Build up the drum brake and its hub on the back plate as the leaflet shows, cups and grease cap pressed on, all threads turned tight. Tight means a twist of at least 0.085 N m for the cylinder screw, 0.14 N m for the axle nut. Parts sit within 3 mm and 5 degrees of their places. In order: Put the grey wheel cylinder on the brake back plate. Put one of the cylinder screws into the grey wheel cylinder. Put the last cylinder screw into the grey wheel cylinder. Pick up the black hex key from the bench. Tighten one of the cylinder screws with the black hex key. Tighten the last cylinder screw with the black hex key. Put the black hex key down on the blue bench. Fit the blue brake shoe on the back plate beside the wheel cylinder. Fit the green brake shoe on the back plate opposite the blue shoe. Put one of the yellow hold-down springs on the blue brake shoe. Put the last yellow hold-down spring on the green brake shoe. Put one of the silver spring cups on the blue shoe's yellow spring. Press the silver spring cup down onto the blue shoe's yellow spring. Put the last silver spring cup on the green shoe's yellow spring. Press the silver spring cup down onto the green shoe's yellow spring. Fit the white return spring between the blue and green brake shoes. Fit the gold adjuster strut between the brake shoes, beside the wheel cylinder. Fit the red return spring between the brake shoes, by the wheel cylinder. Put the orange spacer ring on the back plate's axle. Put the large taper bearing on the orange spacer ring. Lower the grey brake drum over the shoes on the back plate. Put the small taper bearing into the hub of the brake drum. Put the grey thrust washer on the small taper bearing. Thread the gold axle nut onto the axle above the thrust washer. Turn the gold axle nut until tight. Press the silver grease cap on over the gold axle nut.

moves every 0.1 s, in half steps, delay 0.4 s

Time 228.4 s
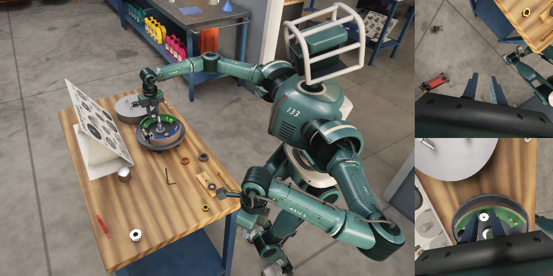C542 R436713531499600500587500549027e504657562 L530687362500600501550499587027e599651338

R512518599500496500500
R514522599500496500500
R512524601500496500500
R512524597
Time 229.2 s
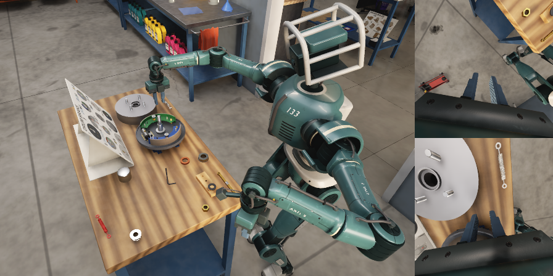C542 R440714563500600499585500553027e513657575 L530687362500600501550499587027e599651338

R506530554500498500500
R503524530
hold
R500502502
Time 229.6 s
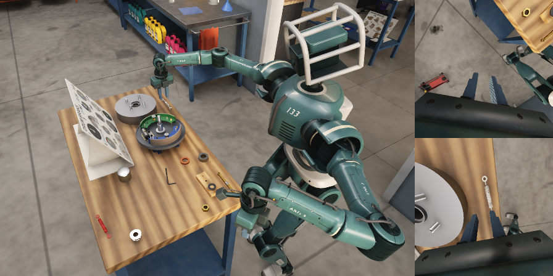C542 R442720583501600500584500554027e516659579 L530687362500600501550499587027e599651338

hold
hold
hold
R500522500
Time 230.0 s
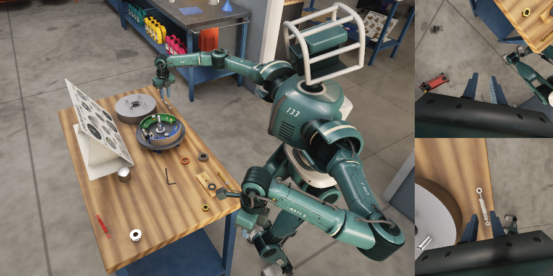C542 R443724589501600500583500555027e517661579 L530687362500600501550499587027e599651338

R500544502500498502500
R500550502
R500542500
R500526498
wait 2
